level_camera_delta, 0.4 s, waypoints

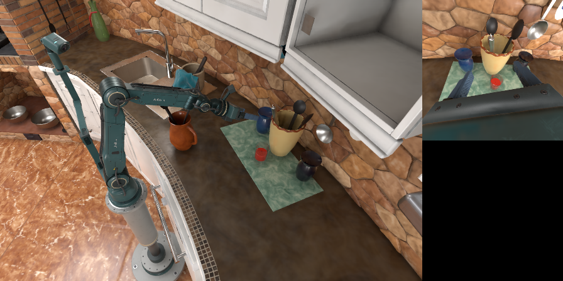R 156 640 756, 85 46 27, 44 -32 -84, 90. Camera 921, 0 73 69, 100 0 0

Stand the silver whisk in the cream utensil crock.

done
